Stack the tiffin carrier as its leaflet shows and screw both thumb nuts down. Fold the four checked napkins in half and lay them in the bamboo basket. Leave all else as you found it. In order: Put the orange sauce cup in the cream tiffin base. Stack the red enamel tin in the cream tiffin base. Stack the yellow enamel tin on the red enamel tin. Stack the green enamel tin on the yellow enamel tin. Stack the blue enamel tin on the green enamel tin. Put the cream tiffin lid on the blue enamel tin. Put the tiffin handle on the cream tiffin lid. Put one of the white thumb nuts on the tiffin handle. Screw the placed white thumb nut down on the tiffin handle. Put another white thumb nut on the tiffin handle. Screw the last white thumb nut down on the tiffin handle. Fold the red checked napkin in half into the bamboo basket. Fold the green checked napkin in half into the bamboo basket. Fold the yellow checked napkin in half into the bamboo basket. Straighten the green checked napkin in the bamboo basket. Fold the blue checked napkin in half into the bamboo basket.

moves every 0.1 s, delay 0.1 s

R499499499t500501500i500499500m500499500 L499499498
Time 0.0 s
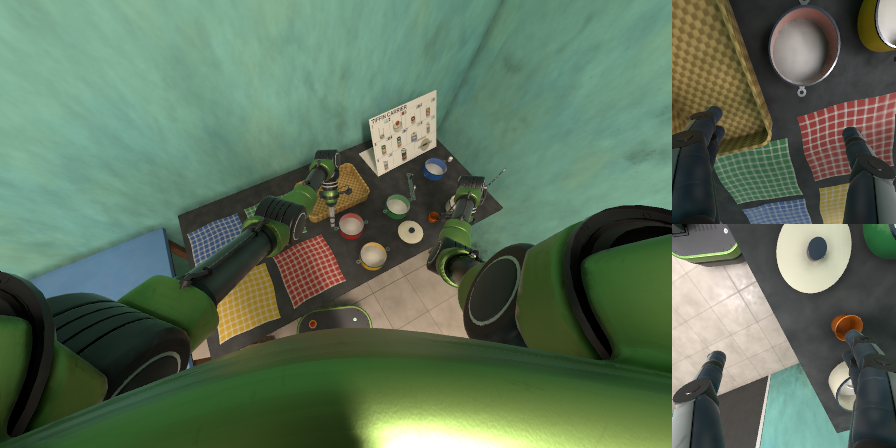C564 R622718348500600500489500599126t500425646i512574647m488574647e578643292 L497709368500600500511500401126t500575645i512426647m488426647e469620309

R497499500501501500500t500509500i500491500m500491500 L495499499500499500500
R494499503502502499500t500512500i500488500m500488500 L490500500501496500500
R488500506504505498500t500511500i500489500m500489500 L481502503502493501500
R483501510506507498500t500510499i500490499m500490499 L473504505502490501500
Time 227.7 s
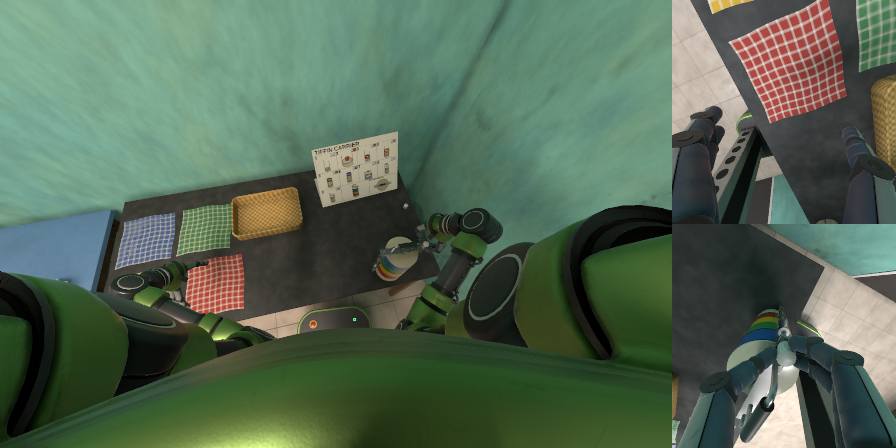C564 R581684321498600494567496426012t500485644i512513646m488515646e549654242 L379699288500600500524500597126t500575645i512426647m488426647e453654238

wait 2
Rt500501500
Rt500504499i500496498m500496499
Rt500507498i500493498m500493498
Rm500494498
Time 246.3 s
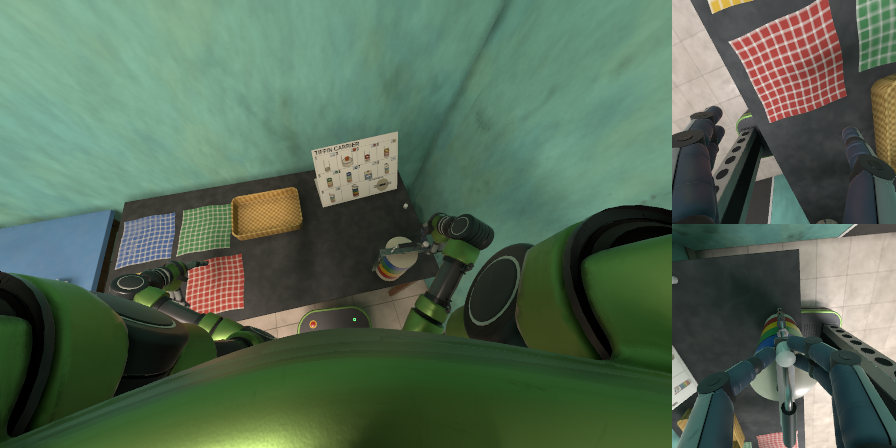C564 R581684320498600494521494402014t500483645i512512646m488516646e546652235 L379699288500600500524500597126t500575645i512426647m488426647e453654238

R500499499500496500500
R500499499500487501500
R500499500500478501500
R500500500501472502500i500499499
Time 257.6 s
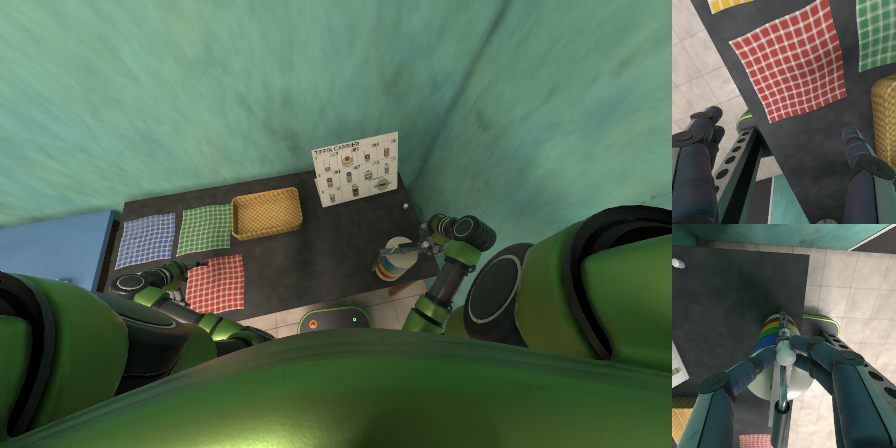C564 R581684320499600498540498408015t500484644i512514647m488516646e545652235 L379699288500600500524500597126t500575645i512426647m488426647e453654239

R500499499502481500500t500500501
R500499499501481500500i500498499
R500499499501481500500
R500499499500480500500
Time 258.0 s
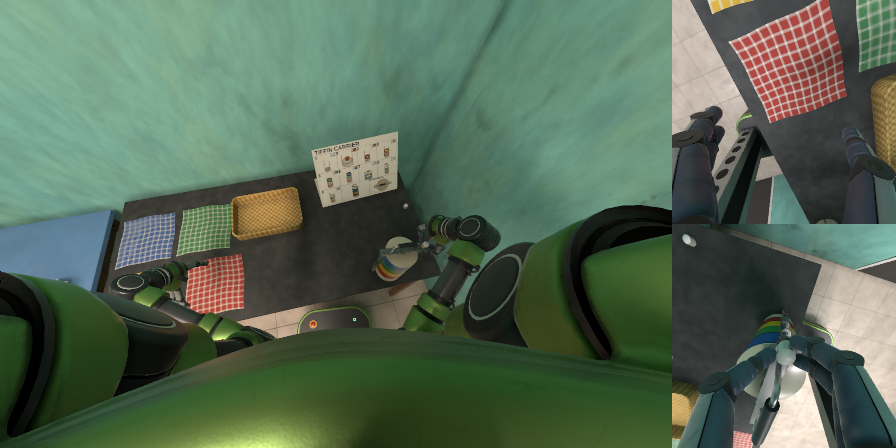C564 R581684320500600500559500419015t500483645i512514647m488516646e546653238 L379699288500600500524500597126t500575645i512426647m488426647e453654239

R500499499500481500500i500498499
R500499499500481500500
R499499498500483500500
R500499498500485500500i500498499
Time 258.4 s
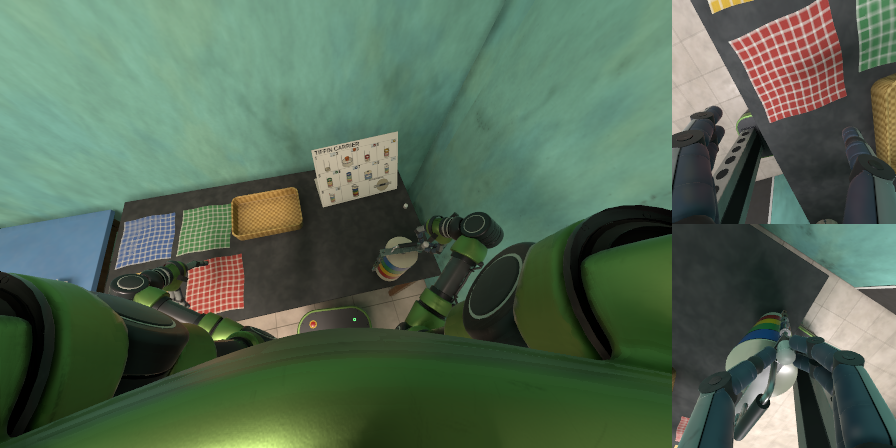C564 R581684320500600500575500434015t500483645i512514646m488516646e548653241 L379699288500600500524500597126t500575645i512426647m488426647e453654238

R500499499500489500500
hold
Rt500500499
Ri500498499
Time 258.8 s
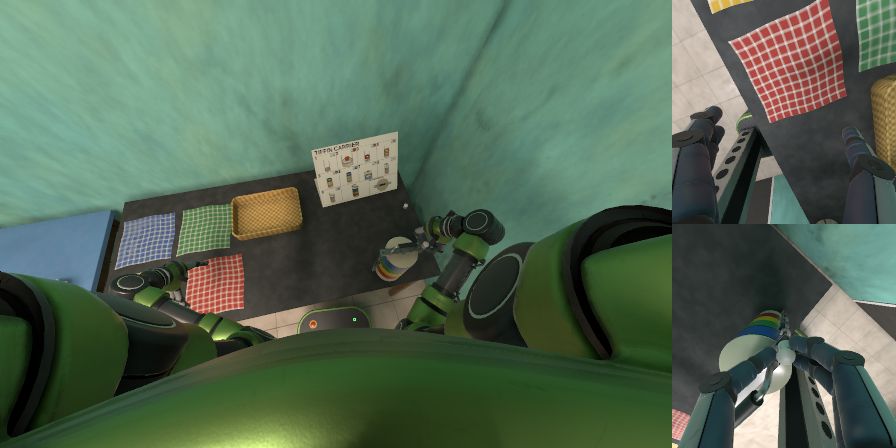C564 R581684320500600500582500443015t500483645i512514646m488516646e549654242 L379699288500600500524500597126t500575645i512426647m488426647e453654238

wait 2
Rt500501501i500499500m500498500
Rt500502501i500501500m500496500
Rt500503501
Rt500499500m500501500
Rt500503499i500496499m500498499
Rt500507497i500493498m500494498
Rt500510496i500492497m500492497
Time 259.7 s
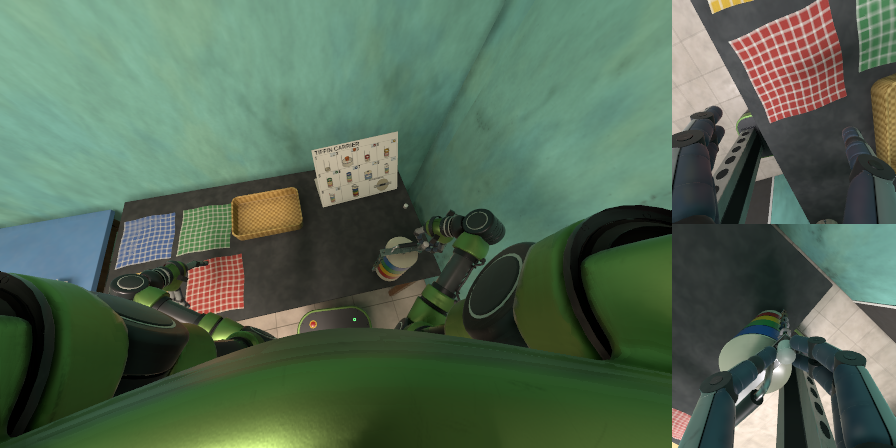C564 R581683320500600500582500443013t500485645i512514646m488515647e549654242 L379699288500600500524500597126t500575645i512426647m488426647e453654238

Rt500505498i500495499m500495498
Rt500506498m500495498
Ri500495499
R500500498500501500500
R500500499500507500500
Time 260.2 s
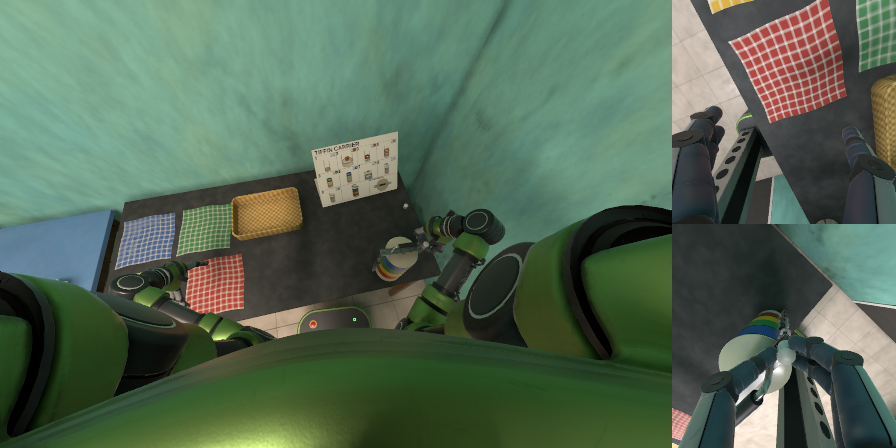C564 R581684320500600500582500443011t500486645i512513646m488514646e549654242 L379699288500600500524500597126t500575645i512426647m488426647e453654238

R500500499500514500500
R500500499500519500500
R500500499500522501500
R501500499500523500500
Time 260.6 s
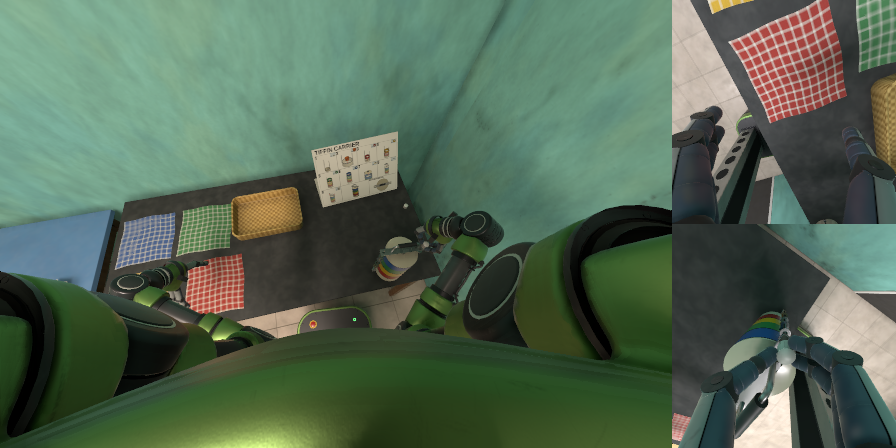C564 R581684320500600500571500429011t500486645i512513646m488514646e547653240 L379699288500600500524500597126t500575645i512426647m488426647e453654238

R501500499501523500500i500494498m500494499
R501500499501523500500t500508497i500493497m500493498
R501500499501523500500t500507498i500494498m500495499
R501500499500524500500t500505498i500495498
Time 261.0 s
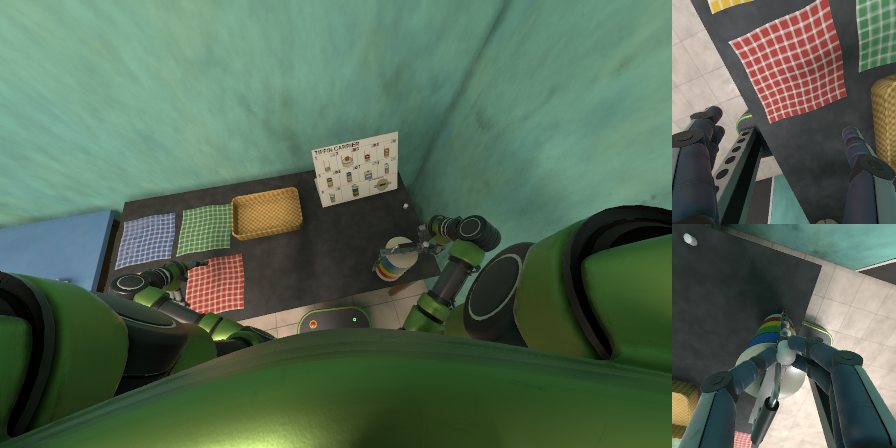C564 R581684320500600500550500413010t500486645i512512646m488513646e545652236 L379699288500600500524500597126t500575645i512426647m488426647e453654238

R501499500500524500500t500506498
R501500500500523500500t500507497i500494498m500495498
R501500500501523500500t500506498i500496498m500496498
R501500499501523500500
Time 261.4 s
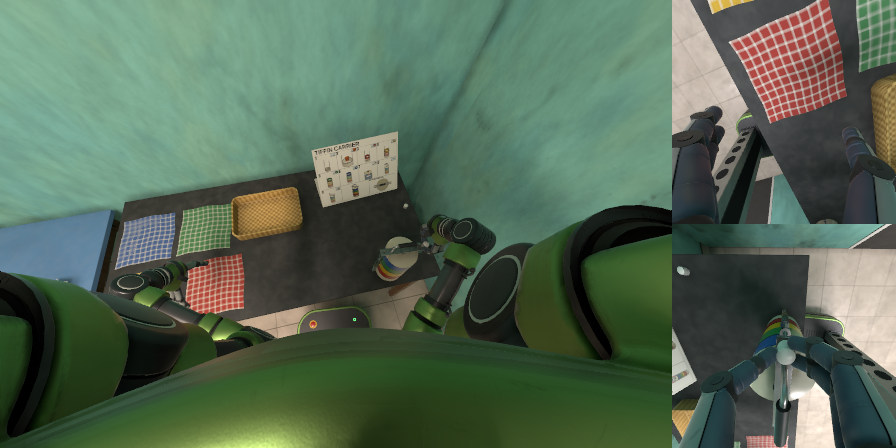C564 R581684320500600500525500403010t500486645i512512646m488513646e544651232 L379699288500600500524500597126t500575645i512426647m488426647e453654239

R501499499501523500500
R501499499500523500500
R501500500500523500500
R501500500500517499500
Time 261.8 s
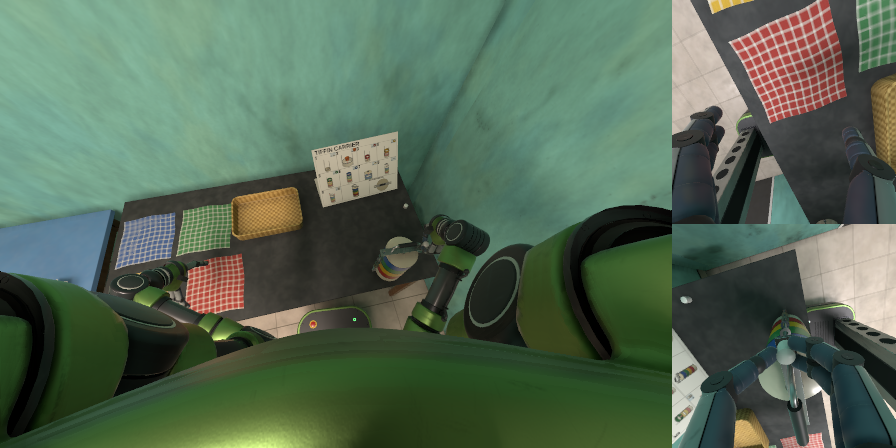C564 R582684320499600500499500400011t500486645i512513646m488514646e544650229 L379699288500600500524500597126t500575645i512426647m488426647e453654238

hold
hold
hold
hold
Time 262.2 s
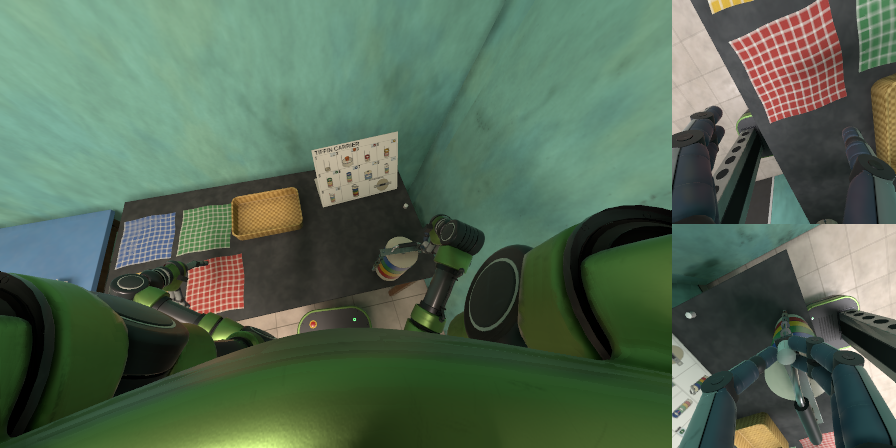C564 R582684321500600500490500400011t500486645i512513646m488514646e545650228 L379699288500600500524500597126t500575645i512426647m488426647e454654239

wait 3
R501500499
hold
hold
Rt500503499i500497499m500497499
Rt500501500i500499500m500499500
Rt500499500i500501500m500501500
Rt500498500i500502500m500502500
Ri500502500
hold
Rm500501500
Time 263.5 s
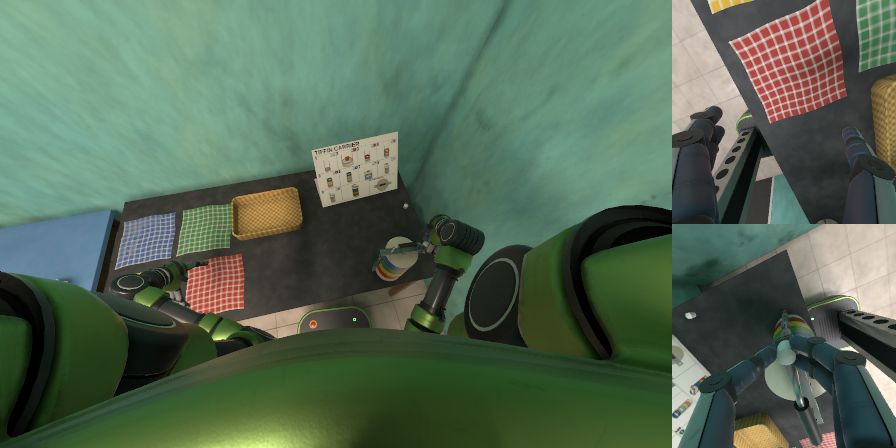C564 R582684321500600500490500400015t500484645i512515646m488516646e545650228 L379699288500600500524500597126t500575645i512426647m488426647e453654238

hold
R500500499500497500500
R500500499500490500500
R500500499500483500500
R500500500500479501500t500499500
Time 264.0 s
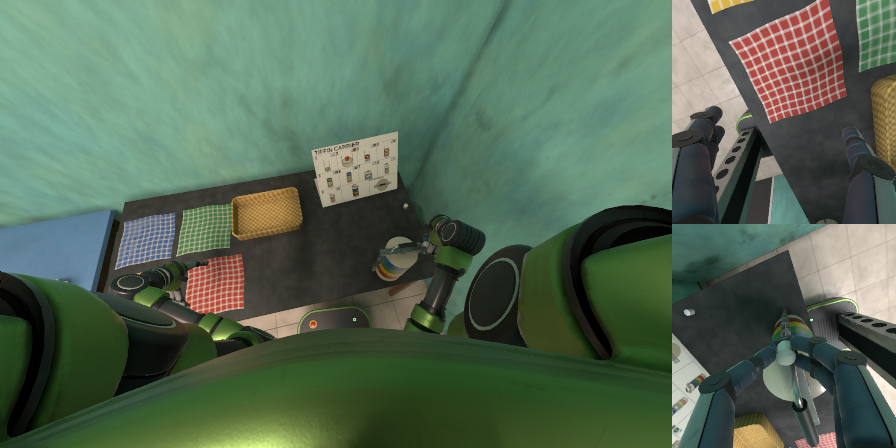C564 R582684320501600500499500400016t500483645i512515646m488517646e544650228 L379699288500600500524500597126t500575645i512426647m488426647e453654239

R500500500500477501500
R500499499500477500500
R500499499500476500500i500501500
R500499499500477500500t500499500
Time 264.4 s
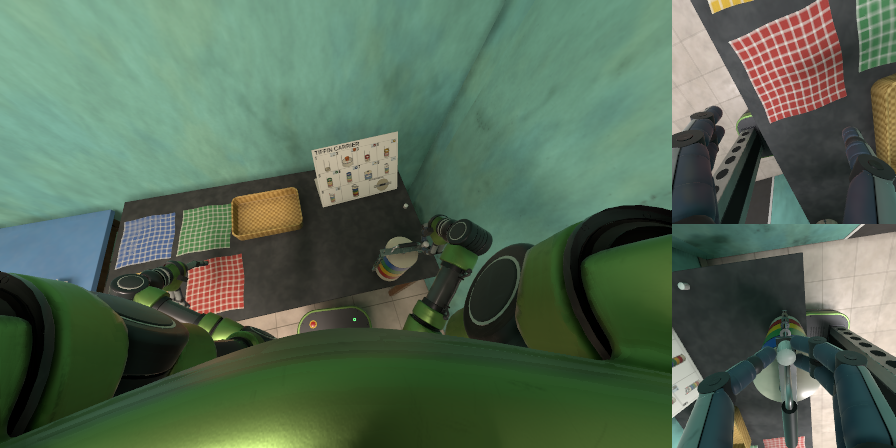C564 R581684320500600500525500403017t500483645i512516646m488517646e544651232 L379699288500600500524500597126t500575645i512426647m488426647e453654238

R500500499500477500500i500502500m500501500
R500500499500477501500
R500500499500476501500
R500499499500476501500
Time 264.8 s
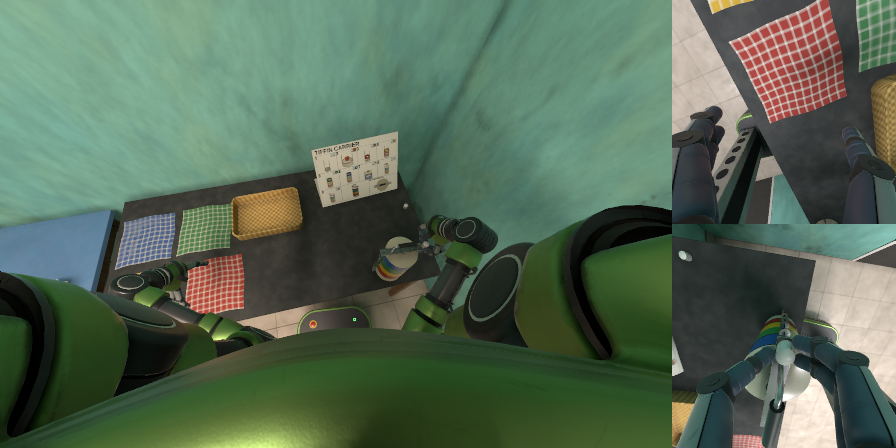C564 R581684320500600500550500413019t500482645i512517646m488517646e545652236 L379699288500600500524500597126t500575645i512426647m488426647e453654239

R500499499500477500500
R500500499500477500500
R500500499500477500500
R500499499500477500500
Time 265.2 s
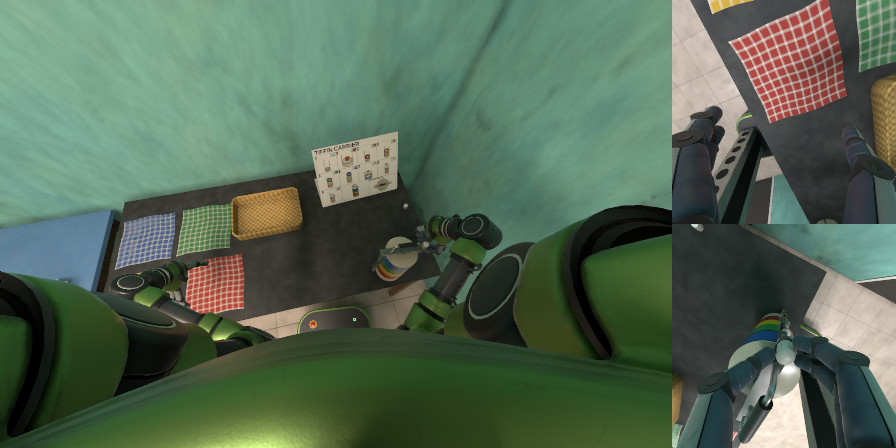C564 R581684320501600500571500429019t500482645i512517646m488517646e547653239 L379699288500600500524500597126t500575645i512426647m488426647e453654238

R500499499500480501500
R500499499500487501500
hold
hold
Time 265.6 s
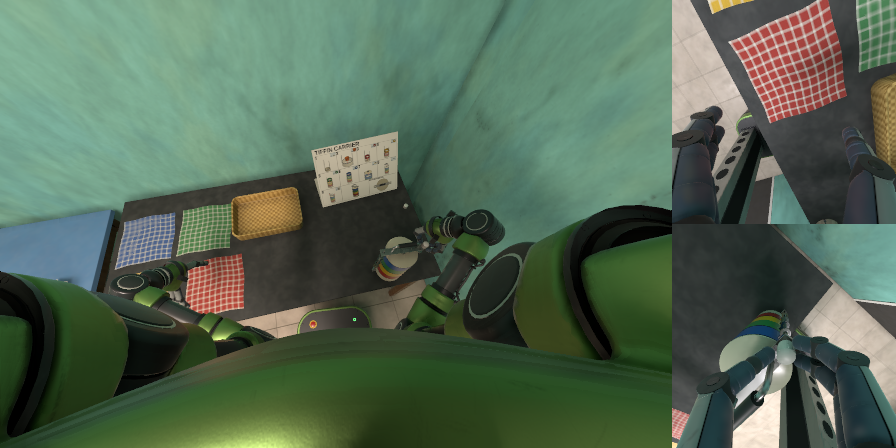C564 R581684320500600500582500443019t500482645i512517646m488517646e549654242 L379699288500600500524500597126t500575645i512426647m488426647e453654238

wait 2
Rt500504500i500496500m500496500
hold
Rm500496500
Rt500499500i500501500m500495500
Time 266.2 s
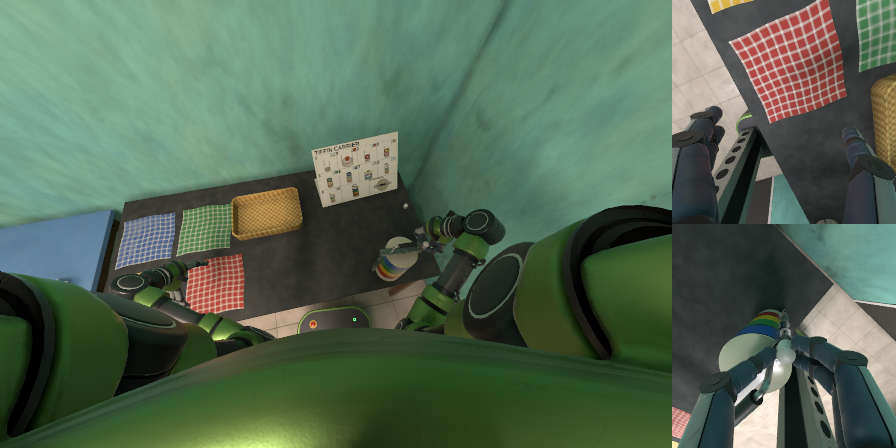C564 R581684320500600500582500443014t500484645i512515646m488515647e549654242 L379699288500600500524500597126t500575645i512426647m488426647e453654238

Rt500501500i500499500m500499500
Rt500505498i500496499m500497499
Rt500508497i500494498m500496498
Rt500505498i500497499m500497498
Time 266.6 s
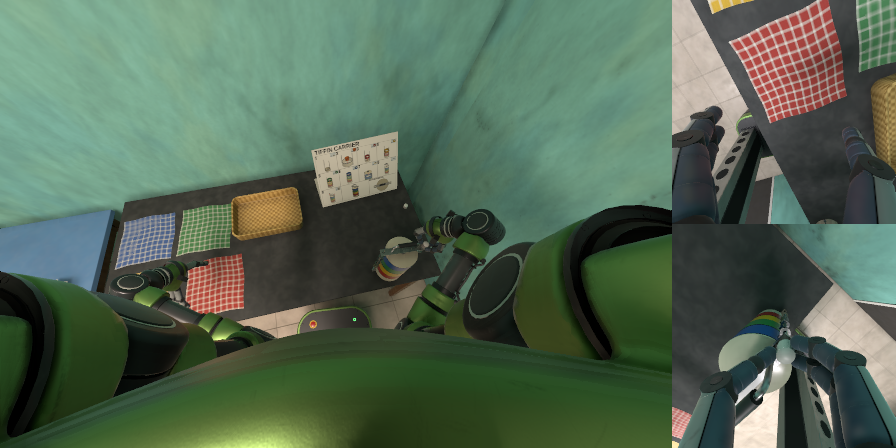C564 R581684320500600500582500443012t500485645i512515646m488514647e549654242 L379699288500600500524500597126t500575645i512426647m488426647e453654238

Ri500497499
R501500499t500506498i500496498m500496498
Ri500495498m500495498
hold
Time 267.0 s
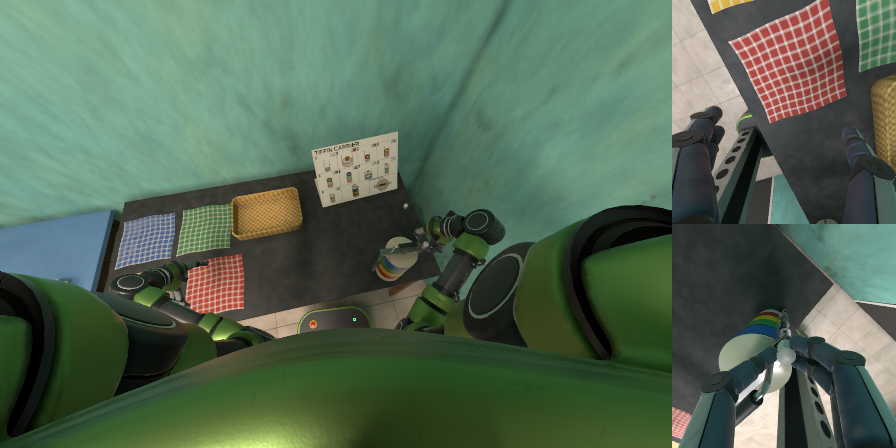C564 R581684320500600500582500443011t500485645i512514646m488513646e549654242 L379699288500600500524500597126t500575645i512426647m488426647e453654238

R500500499500503500500t500507498
R501500499500510500500
R501500499500517500500
R501500499500521500500
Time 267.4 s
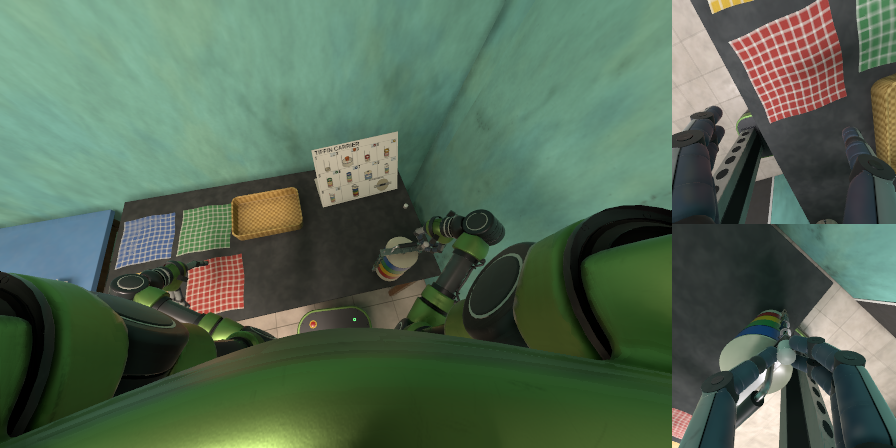C564 R581684320500600500579500438011t500486645i512514646m488513646e548653241 L379699288500600500524500597126t500575645i512426647m488426647e453654238

R501500499500523500500
R501500499500523500500
R501500499500523500500
R501500499501523499500t500507497i500495498m500494498
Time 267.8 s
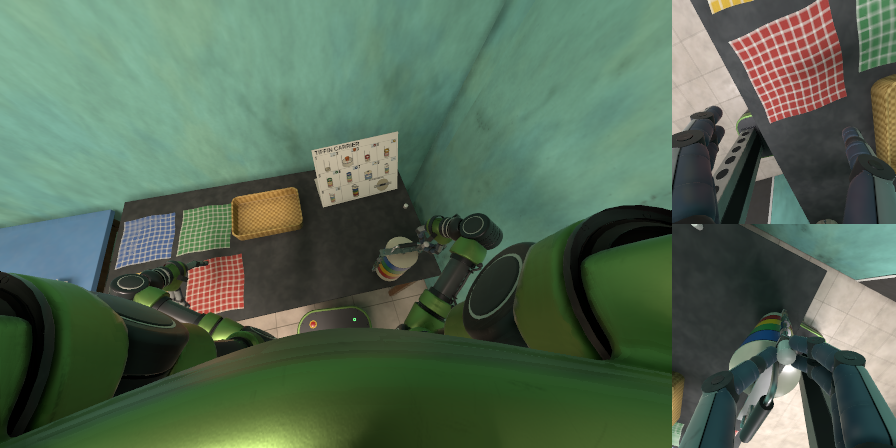C564 R581684320500600499561500420011t500486645i512514646m488513646e546653237 L379699288500600500524500597126t500575645i512426647m488426647e454654238

R501500499501523499500t500508496i500494498m500493498
R501500499501523500500
R502499499500524500500t500509497
R502499499500524500500
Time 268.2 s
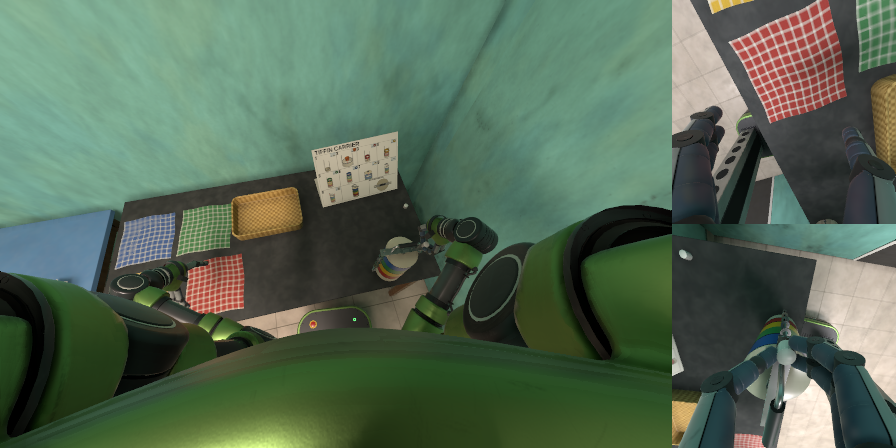C564 R581684320500600500538500407010t500486644i512513646m488513646e544651233 L379699288500600500524500597126t500575645i512426647m488426647e454654238

R501499499500523500500
R501500500501523500500
R501500499501523500500
R502500499501523499500
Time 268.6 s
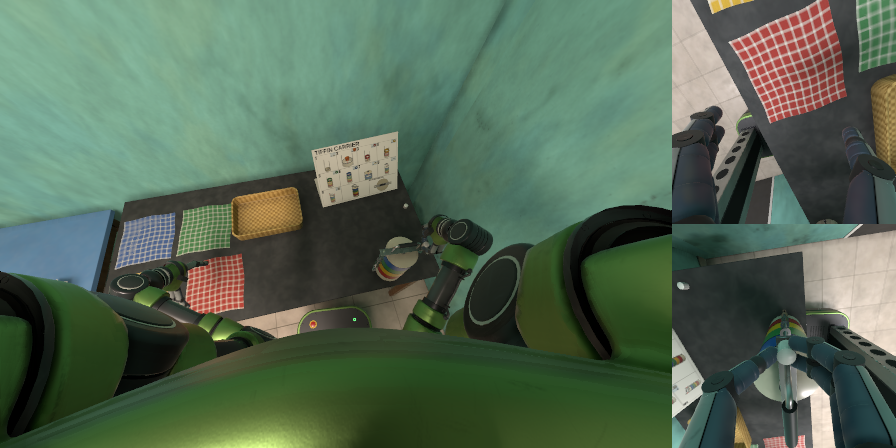C564 R582684320500600500512500401010t500487645i512513646m488513646e544651230 L379699288500600500524500597126t500575645i512426647m488426647e454654238

R501499499500520499500
R501500500500513500500
Rt500507497i500496499m500494498
R501500499
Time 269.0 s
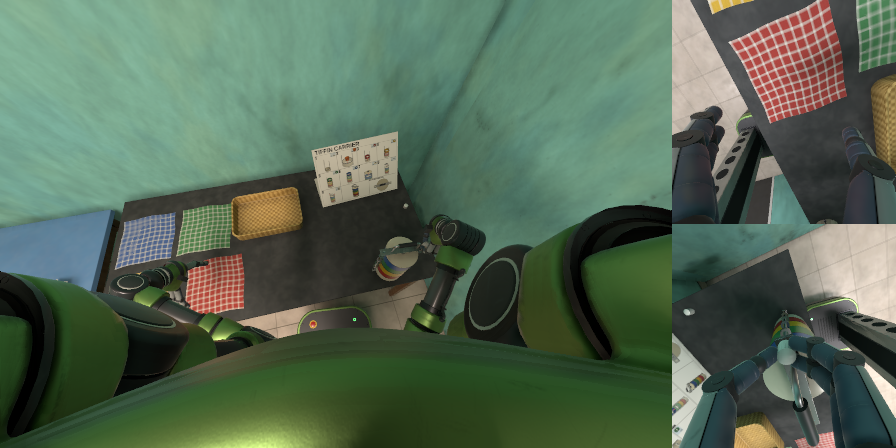C564 R582684321500600500491500400010t500487645i512514646m488513646e545650228 L379699288500600500524500597126t500575645i512426647m488426647e454654238

Ri500495499
Rt500505498i500496499m500495498
Rt500504498i500497499m500496498
Rt500502499i500499499m500498499
Rt500499500i500501500m500501500
Rt500498500i500502500m500502500
Ri500502500m500502500
Ri500502500
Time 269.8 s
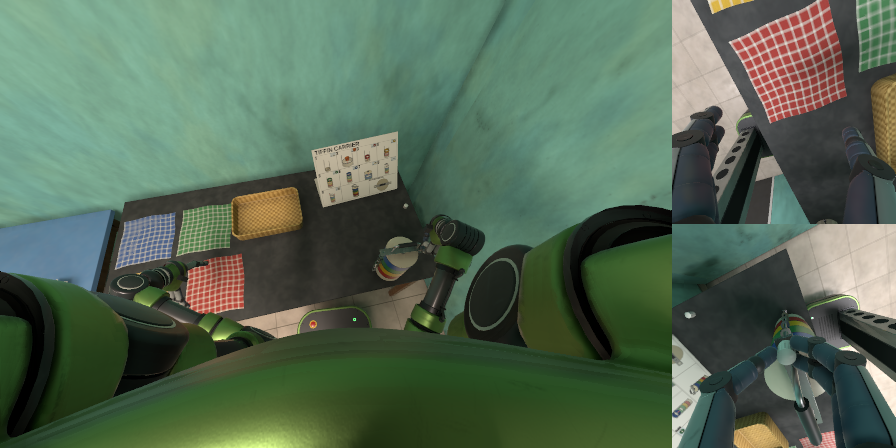C564 R582684321500600500490500400015t500484645i512516646m488516646e544650228 L379699288500600500524500597126t500575645i512426647m488426647e453654238

Rm500501500
Ri500501500
Ri500499500
R500499499500494500500t500499500i500500501m500501500
R500499499500486500500t500498500
R500499500500480500500i500501500
R500500500500477500500t500499501
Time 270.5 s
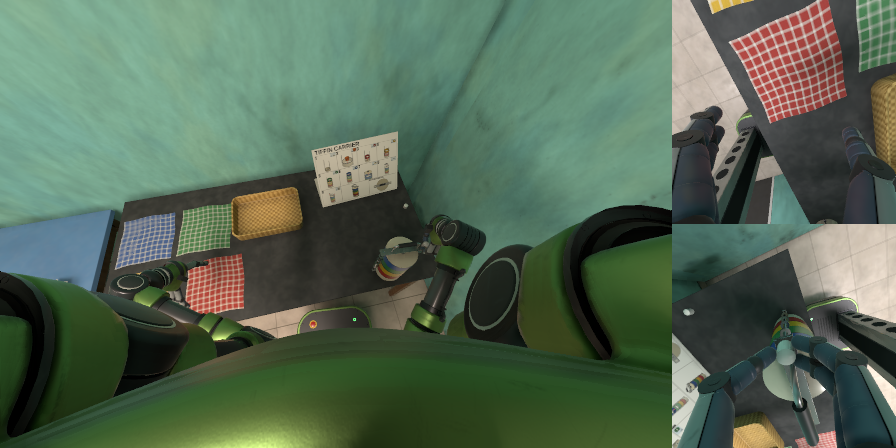C564 R582684320500600500499500400017t500483645i512517647m488517646e544650229 L379699288500600500524500597126t500575645i512426647m488426647e453654239

R500500500501477500500t500499501
R500500499501477500500
R500499499500477500500
R500499499500477500500
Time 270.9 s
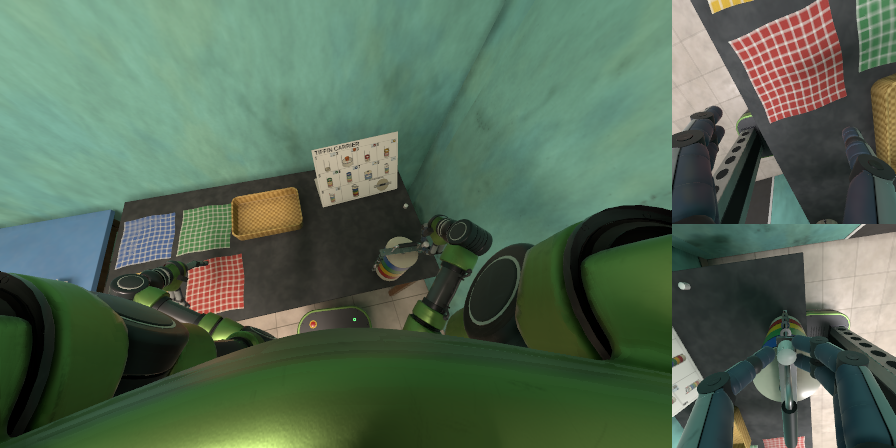C564 R581684320500600500525500403019t500481646i512517646m488517646e544651232 L379699288500600500524500597126t500575645i512426647m488426647e453654238

R500499499500477500500
R500500499500476500500
R500500499500476500500
R500500499500477501500
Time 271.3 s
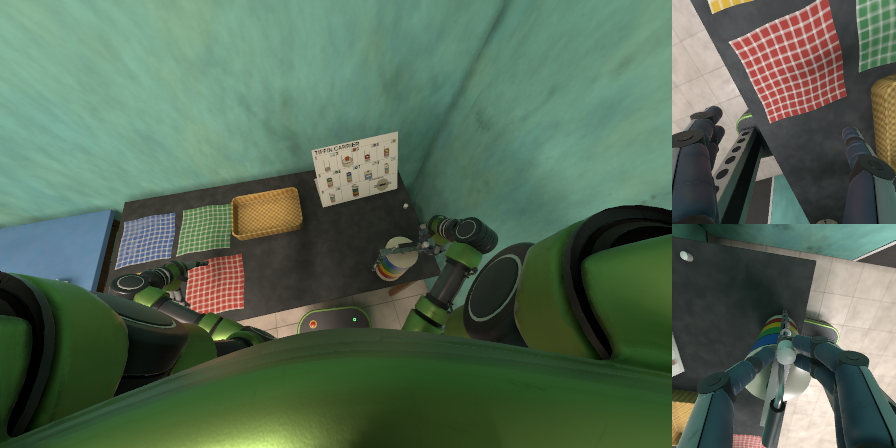C564 R581684320501600500550500413019t500481646i512517646m488517646e545652236 L379699288500600500524500597126t500575645i512426647m488426647e453654238

R500499499500477501500
R500500499500477500500
R500499499500477500500
R500499499500477500500
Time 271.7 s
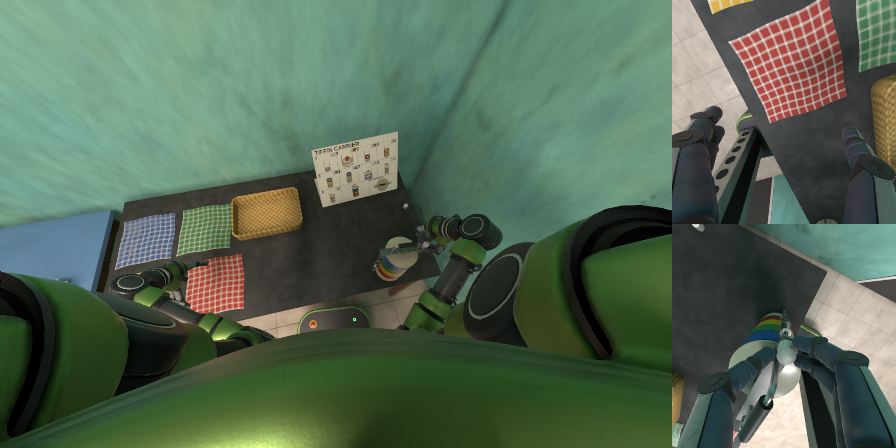C564 R581684320500600500571500429019t500481646i512517646m488517646e547653240 L379699288500600500524500597126t500575645i512426647m488426647e453654238

R500500499499483500500
hold
hold
hold
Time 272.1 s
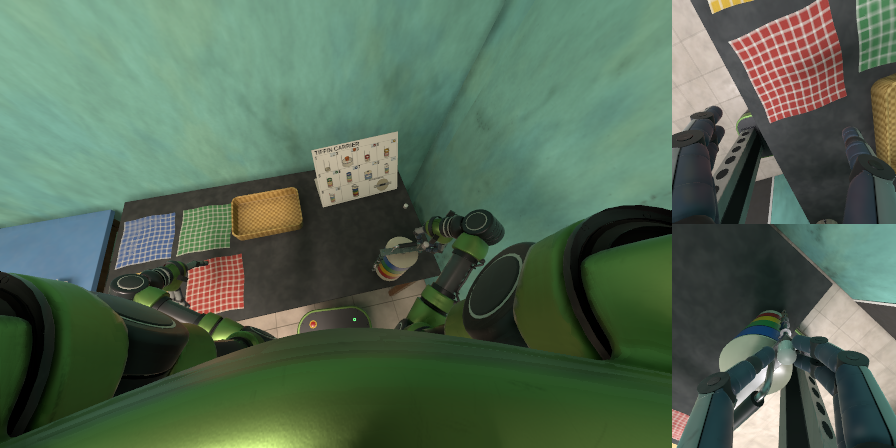C564 R581684320500600500582500443019t500481646i512517646m488517646e549654242 L379699288500600500524500597126t500575645i512426647m488426647e453654238

hold
Rt500505500i500496500m500496500
hold
Rt500505500i500496500m500496500
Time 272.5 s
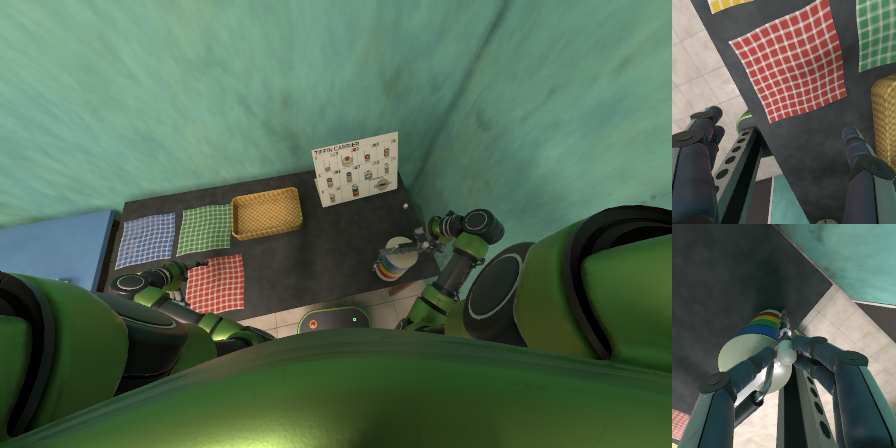C564 R581684320500600500582499443014t500485646i512515646m488515646e549654242 L379699288500600500524500597126t500575645i512426647m488426647e453654238

Rt500505500i500495500m500501500
Rt500503498i500498499m500498499
Rt500507497i500495498m500495498
Rt500509496i500494497m500492497
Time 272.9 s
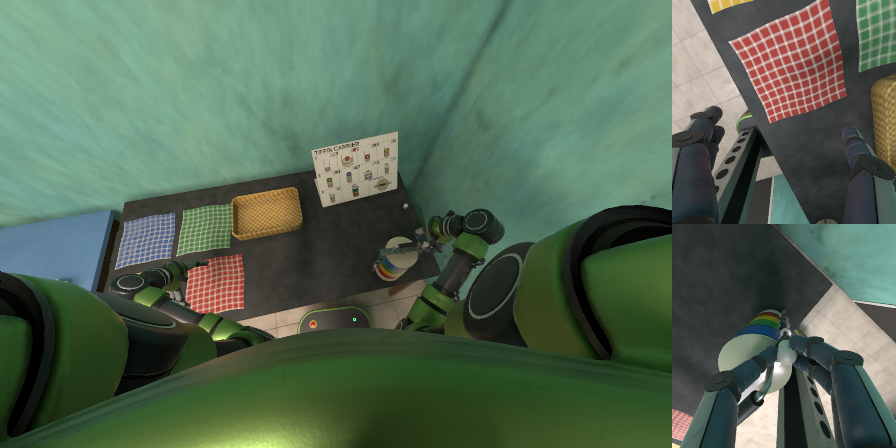C564 R581684320500600500582499443010t500487645i512513646m488514646e549654242 L379699288500600500524500597126t500575645i512426647m488426647e453654238

Rt500507497i500495498m500494498
Ri500495498
hold
Rt500507497i500494498
Rm500494498
R501499499501503500500
R501499499501510500500t500508497
R501499499500517500500
R501499499500521500500i500494498
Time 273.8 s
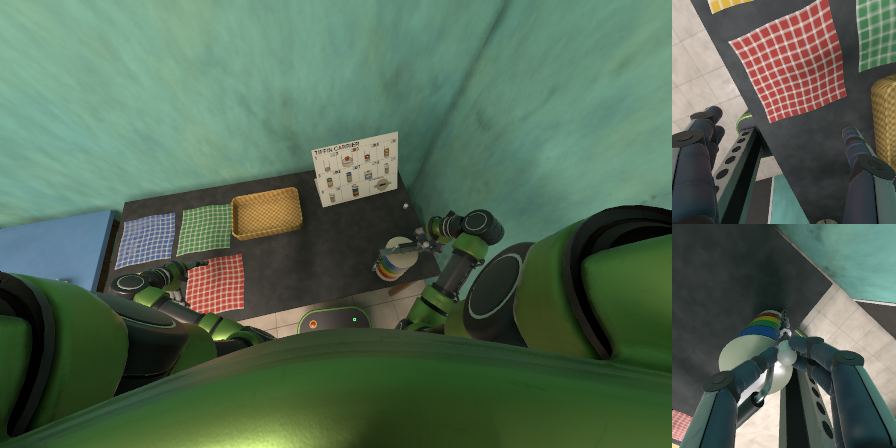C564 R581684320500600500579500438010t500487645i512513646m488514646e548653241 L379699288500600500524500597126t500575645i512426647m488426647e453654238

R501499499500523500500m500494498
R501499499501523500500
R501499499501523500500t500509497i500493498m500493498
R501499499501523500500
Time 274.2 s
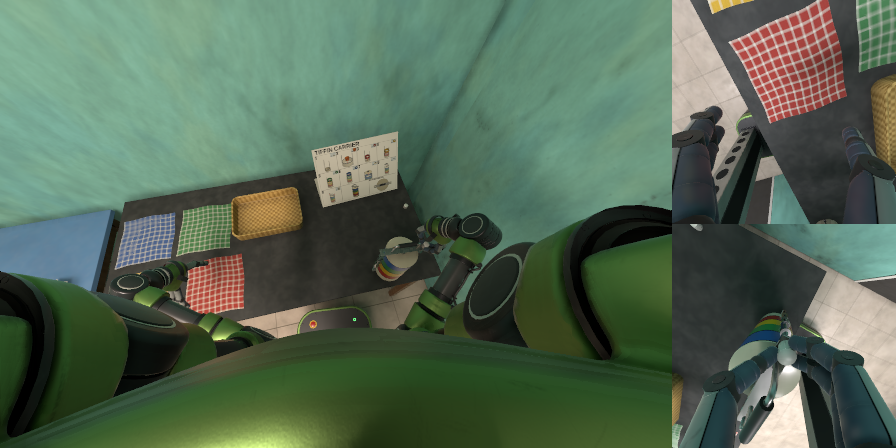C564 R581684320500600500561500420009t500487645i512513646m488513646e546652237 L379699288500600500524500597126t500575645i512426647m488426647e453654238

R501499499500524500500t500509496
R501499499500524500500t500510496i500493497
R501499499501523500500
R501499499501523500500
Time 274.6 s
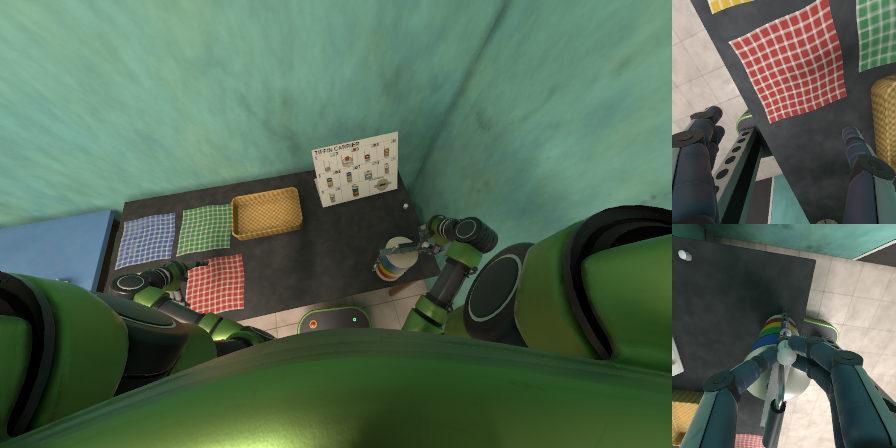C564 R581684320500600499537499407009t500487645i512513646m488513646e544651233 L379699288500600500524500597126t500575645i512426647m488426647e453654238

R501499499501523500500
R501499499500523500500
R501499499500523500500
R501499499500523500500
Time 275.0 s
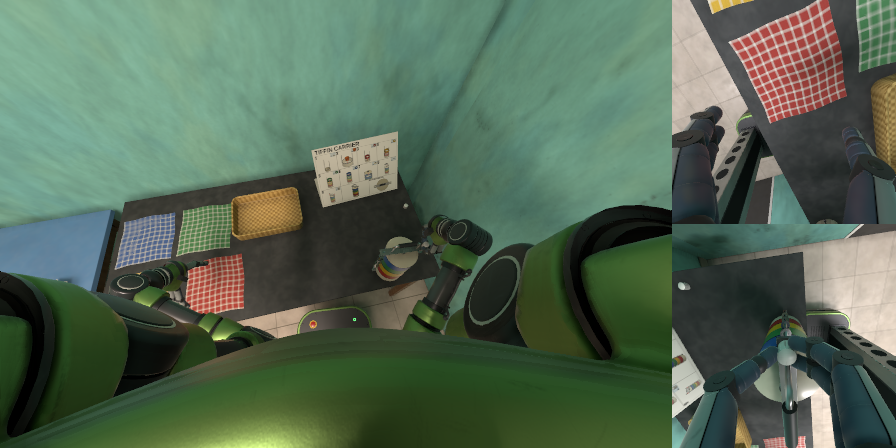C564 R582684320500600500512500401009t500487645i512513646m488513646e544651230 L379699288500600500524500597126t500575645i512426647m488426647e453654238

R501499499501520500500
R501499499501513500500
hold
hold
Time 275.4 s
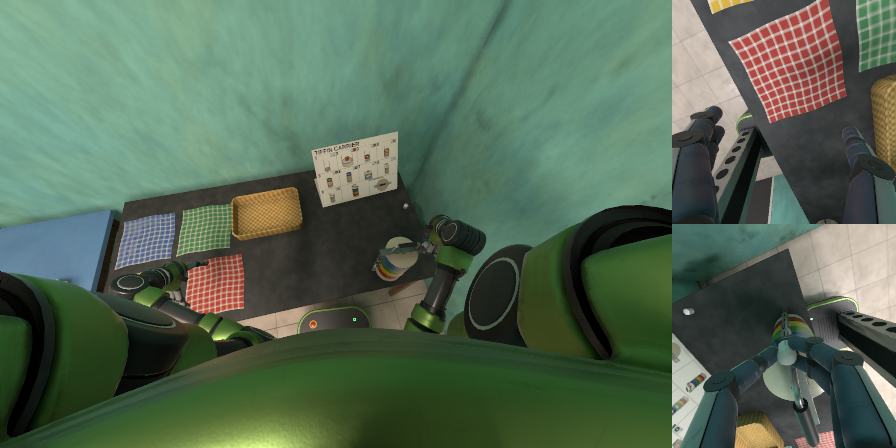C564 R582684320500600500491500400009t500487645i512513646m488513646e544650228 L379699288500600500524500597126t500575645i512426647m488426647e453654238

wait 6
Rt500505498i500496499m500496499
Rt500501500i500499500m500499500
Rt500499500i500501500m500501500
Rt500497500i500503500m500503500
Ri500503500m500503500
hold
Rt500499500
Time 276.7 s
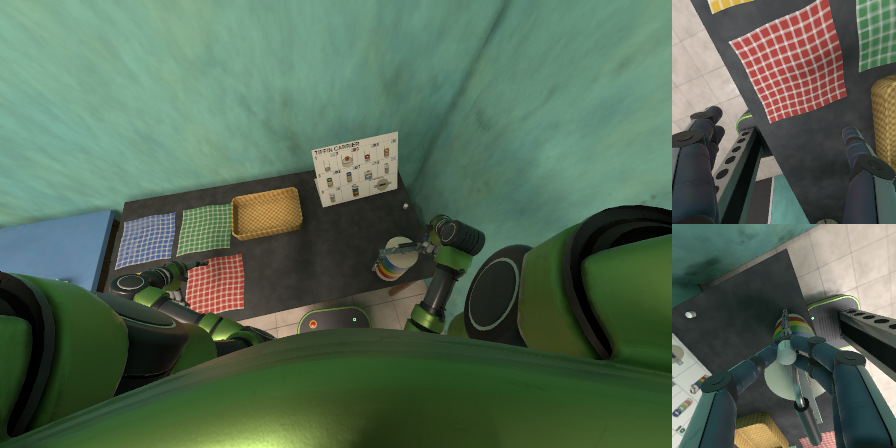C564 R582684321500600500491500400017t500483646i512517647m488517647e544650228 L379699288500600500524500597126t500575645i512426647m488426647e453654239

Rt500498500
hold
Ri500501500
R500499499500497500500
R500499499500490500500
R500499499500483500500
R500500499500479500500
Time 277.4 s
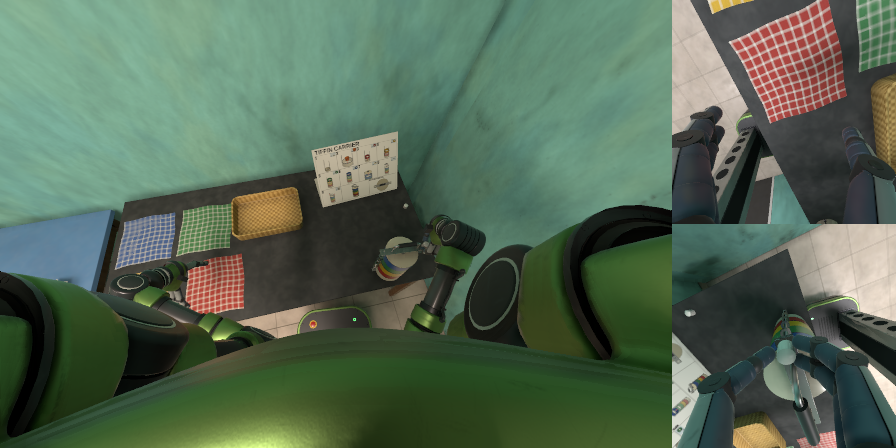C564 R582684320500600500496500400019t500482646i512517647m488517647e544650228 L379699288500600500524500597126t500575645i512426647m488426647e453654239

R500500499500477500500
R500500500500477500500
R500499500500477500500
R500499499500477500500
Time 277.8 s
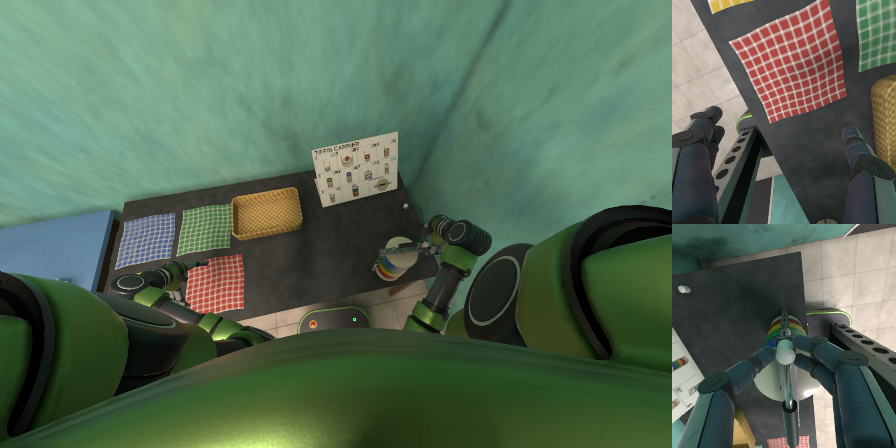C564 R581684320500600500522500402019t500482646i512518647m488517647e544651232 L379699288500600500524500597126t500575645i512426647m488426647e453654239

R500499499500477500500
R500500499500476500500
R500500499500476500500
R500500499500477501500
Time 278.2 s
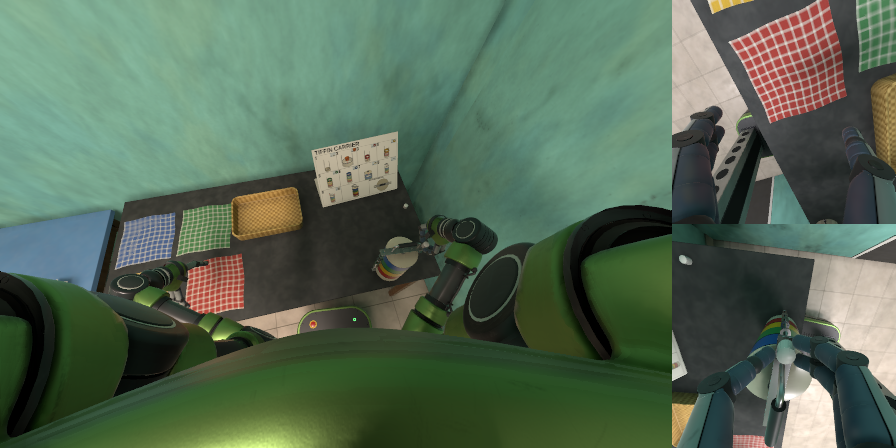C564 R581684320500600500547500412019t500482646i512518647m488517647e545652235 L379699288500600500524500597126t500575645i512426647m488426647e453654238

R500499499500477501500
R500499499500477501500
R500500499500477500500
R500499499500477500500
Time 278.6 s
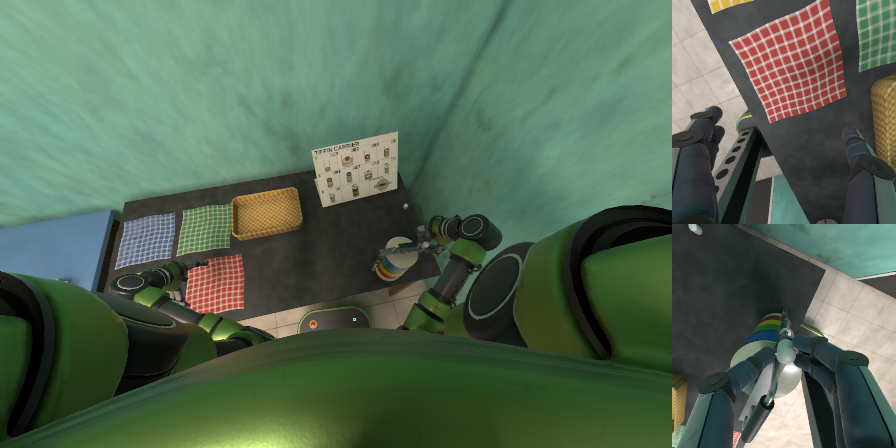C564 R581684320500600500568500427019t500482646i512518647m488517647e547653239 L379699288500600500524500597126t500575645i512426647m488426647e453654238

R500500499500480500500
R500499499500487500500
hold
hold
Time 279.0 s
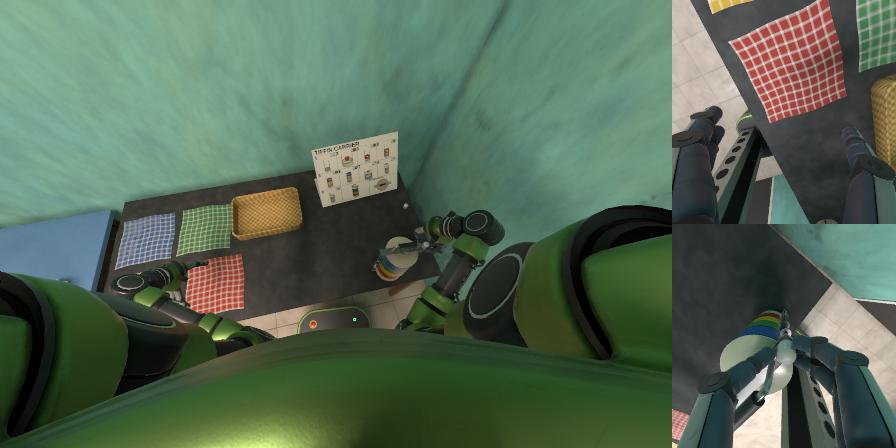C564 R581684320500600500582500442019t500482646i512518647m488517647e549653242 L379699288500600500524500597126t500575645i512426647m488426647e453654238

hold
hold
Rt500505500i500495500m500495500
R501500499
Rt500505500i500495500m500495500
